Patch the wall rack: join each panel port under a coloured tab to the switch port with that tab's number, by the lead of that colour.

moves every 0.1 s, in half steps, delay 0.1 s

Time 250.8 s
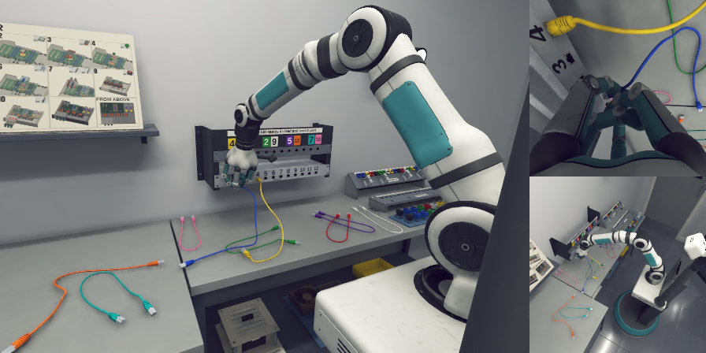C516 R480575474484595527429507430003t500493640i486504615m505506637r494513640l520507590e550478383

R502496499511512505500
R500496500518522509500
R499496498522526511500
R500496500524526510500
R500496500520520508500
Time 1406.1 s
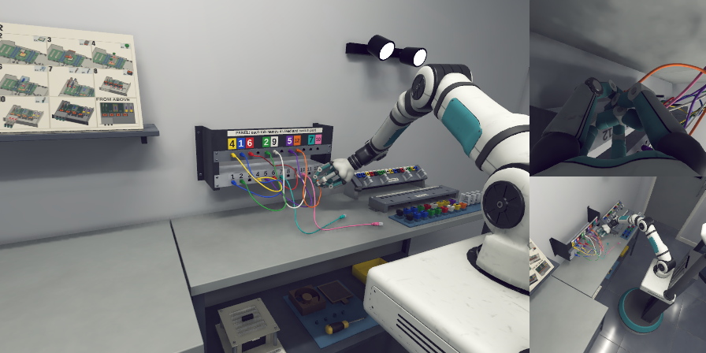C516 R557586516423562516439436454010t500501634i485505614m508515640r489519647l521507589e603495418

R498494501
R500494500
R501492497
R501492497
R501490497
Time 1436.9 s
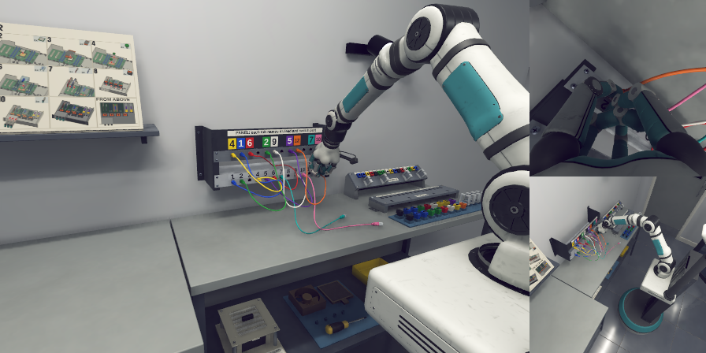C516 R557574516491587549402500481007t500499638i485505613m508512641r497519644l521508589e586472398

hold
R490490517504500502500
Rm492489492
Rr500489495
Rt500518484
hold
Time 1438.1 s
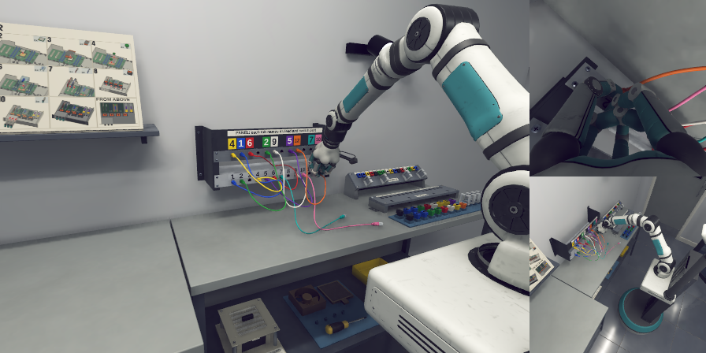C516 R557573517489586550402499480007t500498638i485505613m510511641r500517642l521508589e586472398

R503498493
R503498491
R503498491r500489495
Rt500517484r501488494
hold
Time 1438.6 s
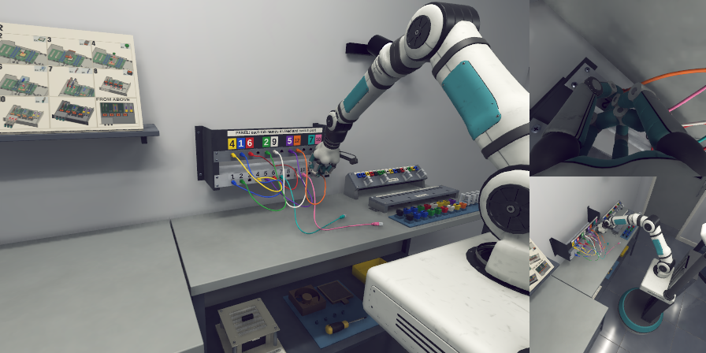C516 R557574516489586550402499480007t500499638i485505613m508512642r499518643l521508589e587471398

hold
Rm494489493
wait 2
Rt500491502m504505500r497501501
Rt500489503m506507502r491497503
Rm508509504r490496503
Rt500489502m502502503r492494502
Rt500489502m498498501r493492501
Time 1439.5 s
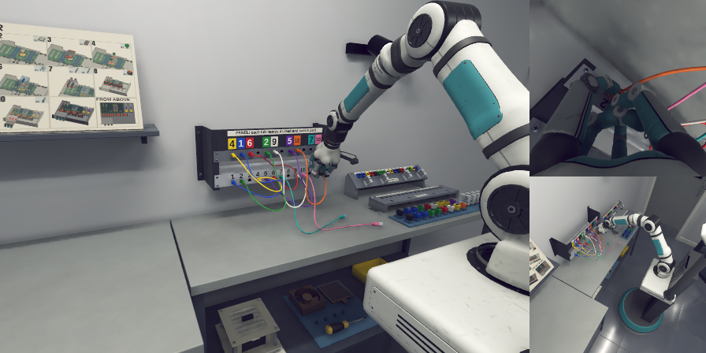C516 R557573515489586550402500480018t500490641i485505613m513518643r493518645l521508589e587471397

Rt500492501m496496500r494491501
Rt500498499m497497500r495491500
Rr497493499
Rt500501499r497495497
Rr496499499
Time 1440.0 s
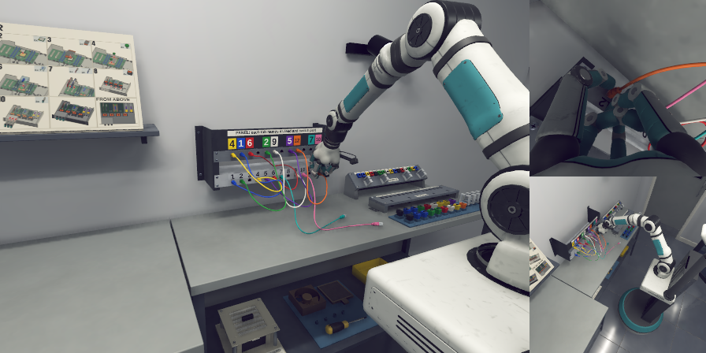C516 R557573515489586550402499480020t500481641i485505613m511516645r493515647l521508589e587471397

Rr495503500
Rt500499501r496503500
R506496501500500500500r496503499
R505488497t500499502r497501500
R508478490497500499500t500499502r497499501
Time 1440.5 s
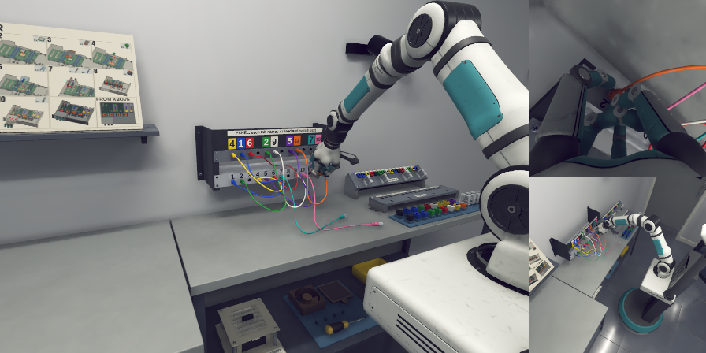C516 R557573515489586550402500480022t500481641i485505613m511515645r493518645l521508589e587471397

R510470486494500499500t500498502r499496502
R514468481494502499500t500498502m500499500r502496501
R524458472492502498500m499499501r502496500
R537452463489502498500m499498501r500498500
R548446457486504497500r499498500
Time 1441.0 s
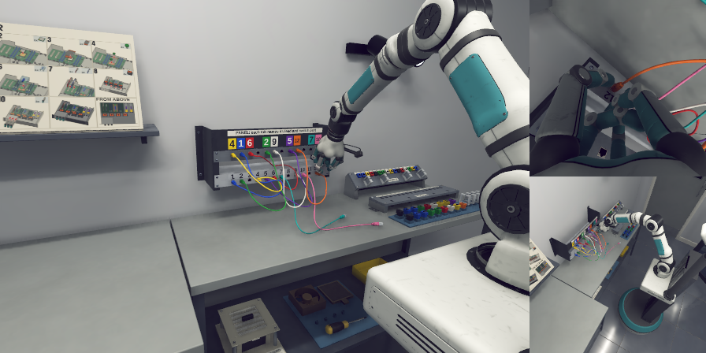C516 R561566511491588546402500480022t500479644i485505613m510515645r492515646l521508589e589467393

R555448456483508497500m499499501
R561460458483518497500
R563476465484528498500
R562492470487534499500
R556500476490534500500
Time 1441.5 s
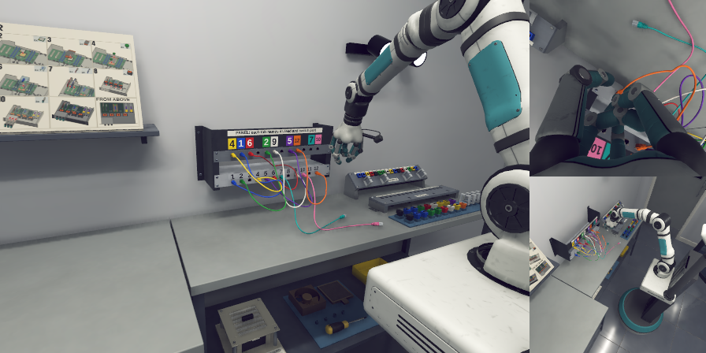C516 R574556501496593535400500490020t500478645i485505613m509514647r491513646l521508589e594461385

R555504477491536501500
R556504479491536501500
R554504480491536501500
R553502481493532500500
R533500488496520501500
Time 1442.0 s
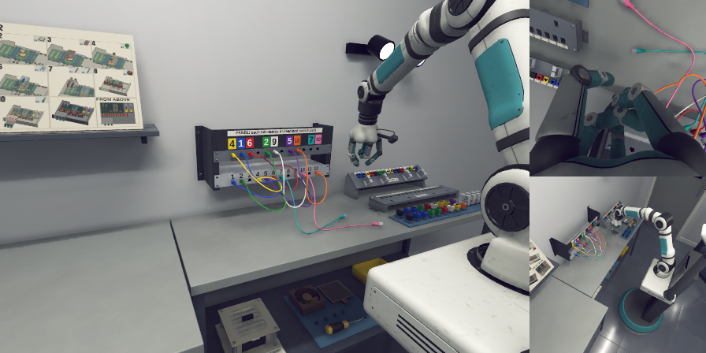C516 R590556494506597525403499526020t500478645i485505613m509513647r491513646l521508589e597460384

hold
hold
hold
hold
R494518502500514500500t500509494i512496517m495493488r505493489l488495530
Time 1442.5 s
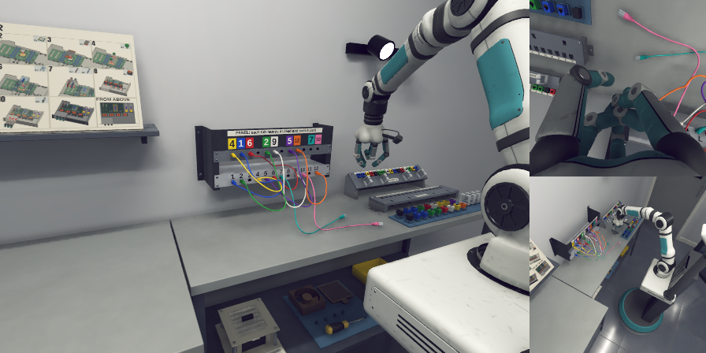C516 R594557493508597523406500534020t500478645i485505613m509513647r491513646l521508589e598460384

R487538506498528501500t500511489i567478540m497495487r503495487l437479563
R485548510498532501500t500506489i624460514m500500488r499501492l374459543
R487548509498532501500t500496495m505507497r496504494
R486546507497532502500t500494497i573477478m504505497r496506497l418474488
R486542507497530502500r497504498l471490485
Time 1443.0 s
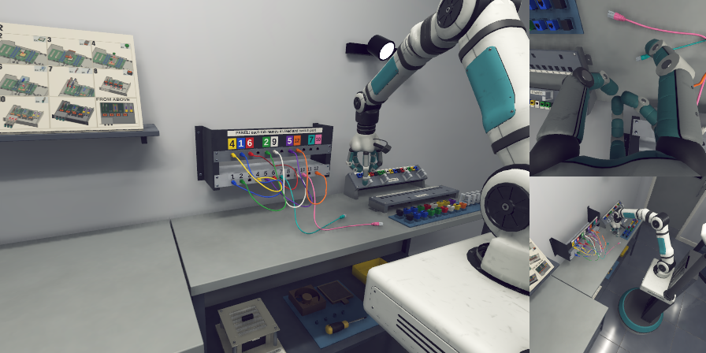C516 R592566495512597519416500554011t500486634i585472647m508511634r491511635l424475650e595464390

R493526504498520501500i510497492r499502498l488496491
Rt500499499r500501499l491497493
Rl493498494
Rl495498496
Rl497499497
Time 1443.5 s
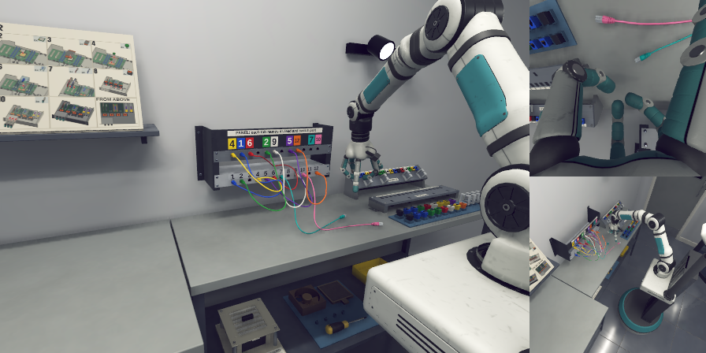C516 R590572496514598516425500566021t500481633i613463629m511515633r489515632l390464632e594467395

hold
hold
Ri497501502l505501503
Ri487504510l518506513
Ri486505510l518506512
Ri486505509l518506511
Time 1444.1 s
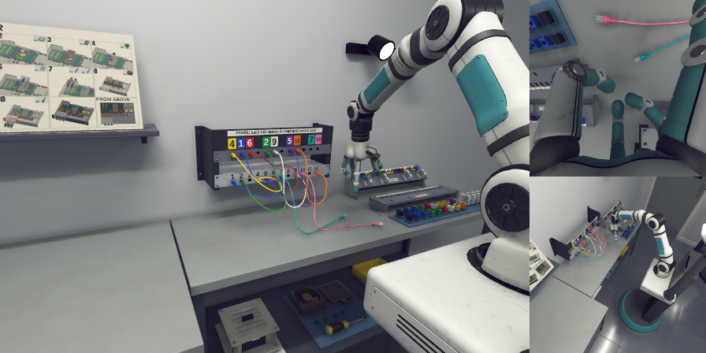C516 R590572496514598516425500566021t500481633i609465632m511515633r489515632l393465633e594467395

Ri492503505l519506509
Rl520506508
Rl520507507
Rl520507505
Rl520507503
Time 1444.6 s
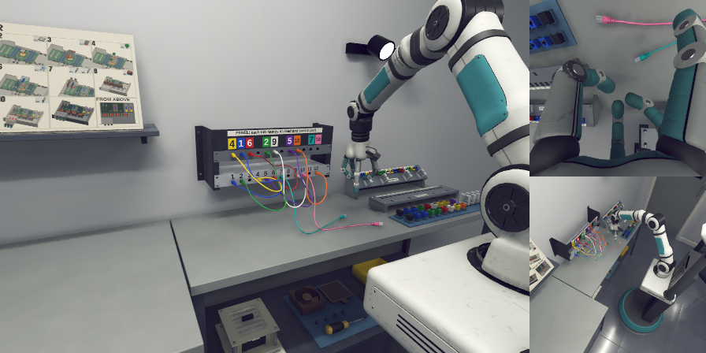C516 R590572496514598516425500566021t500481633i596469641m511515633r489515632l425476649e594467395

Rl520507502
Rl520506500
Rl520506499
Ri494502504l520506498
Ri488504505l520506496
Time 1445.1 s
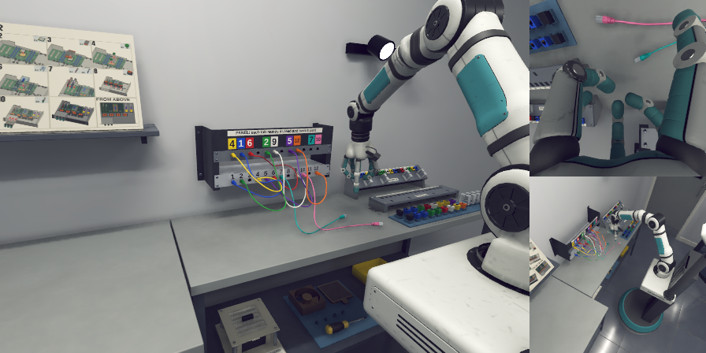C516 R590572496514598516425500566021t500481633i595469641m511515633r489515632l455485651e594467395

Ri480506508l519506495
Ri480506507l519506493
Ri480506505l518506492
Ri480507504l517506491
Ri479507502l516506490
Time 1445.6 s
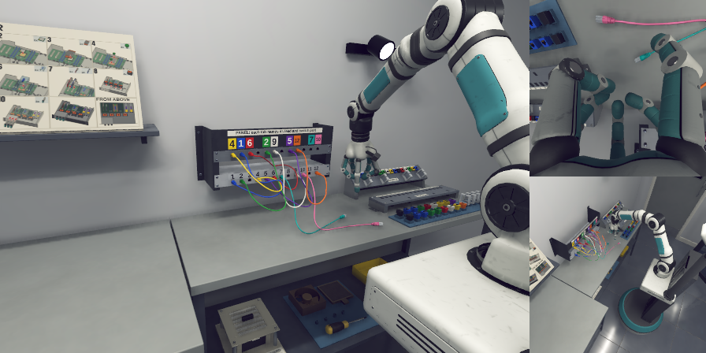C516 R590572496514598516425500566021t500481633i570477651m511515633r489515632l483494642e594467395

Ri480507501l515505489
Ri480507499l515505488
Ri480506498l514504487
Ri480506496l513504486
Ri481506495l511504485
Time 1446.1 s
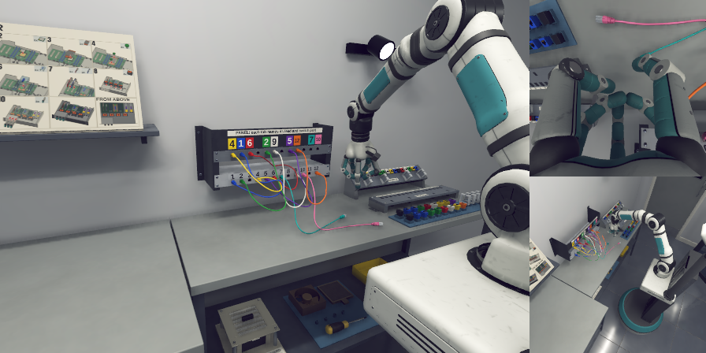C516 R590572496514598516425500566021t500481633i540487651m511515633r489515632l506502626e594467395

Ri481506494l510504485
R499502498i482506492l509503484
R489524505500502500500i483506491l507502485
R477546513500504500500i483506490l504501488
R472556516500504500500i484505489l502500490
